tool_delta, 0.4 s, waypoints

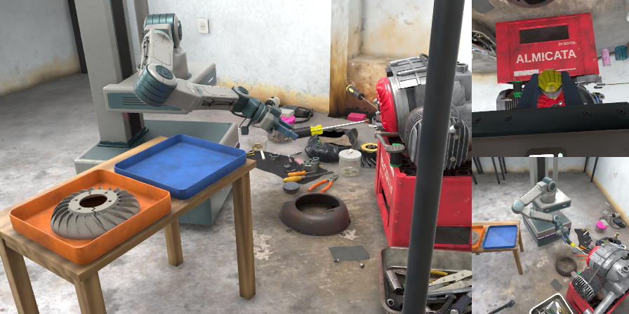R 158 639 1558, 82 56 -9, 12 -2 99, 31. Base. Camera 952, -2 42 91, 100 6 0

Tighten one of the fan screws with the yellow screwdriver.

R482501520501500499495 B500500500
